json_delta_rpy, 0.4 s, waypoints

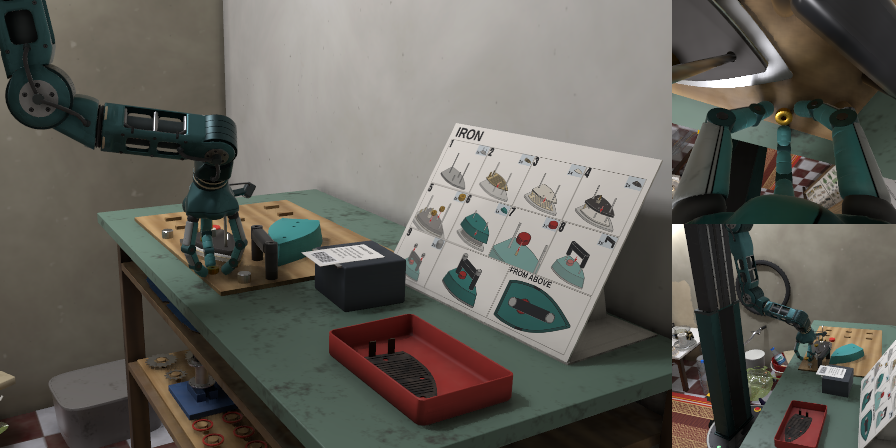R 367 70 24, 1 0 -100, 9 -100 0, 29, tips 0 -23 152, 20 11 153, -20 11 153. Base. Camera 238 -1181 440, 26 93 -26, 96 -27 1

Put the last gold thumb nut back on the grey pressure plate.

{"arm": {"position": {"x": -0.7, "y": 0.0, "z": -1.1}, "rotation": {"roll": 0.0, "pitch": 0.1, "yaw": 0.0}, "grip": 0.03, "thumb": {"thumb_x": 0.0, "thumb_y": 7.2, "thumb_z": 0.0}, "index": {"index_x": -8.9, "index_y": -5.3, "index_z": 0.1}, "middle": {"middle_x": 4.2, "middle_y": -1.9, "middle_z": 0.1}}}
